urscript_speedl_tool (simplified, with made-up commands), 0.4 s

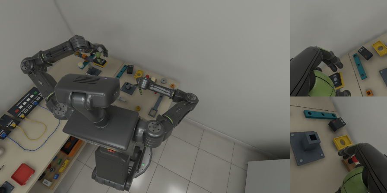R -50 885 567, 0 100 0, -22 0 98, 96, tips 15 -12 123, 23 106 124, 6 106 125, -10 40 66, -21 39 60. L -286 646 644, 1 100 0, -32 0 -95, 48, tips 15 -15 125, 24 -77 126, 6 -79 125, -10 -40 66, -21 -39 60. Base. Camera 1017, -1 88 48, 100 1 0

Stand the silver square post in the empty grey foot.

right: speedl(in_tool([0.000, 0.000, 0.000, 0.00, 0.00, 0.00]), a=5)
right: rq_move(0)
right: set_thumb([0.000, 0.000, 0.000])
right: set_index([0.000, 0.000, 0.000])
right: set_middle([0.000, 0.000, 0.000])
right: set_ring([0.000, 0.000, 0.000])
right: set_little([0.000, 0.000, 0.000])
left: speedl(in_tool([0.044, 0.052, 0.223, 0.01, 0.02, 0.07]), a=5)
left: rq_move(161)
left: set_thumb([0.000, -0.016, -0.002])
left: set_index([-0.003, 0.017, -0.003])
left: set_middle([0.000, 0.011, -0.002])
left: set_ring([0.000, 0.000, 0.000])
left: set_little([0.000, 0.000, -0.002])
set_base([0.000, 0.000, 0.000])
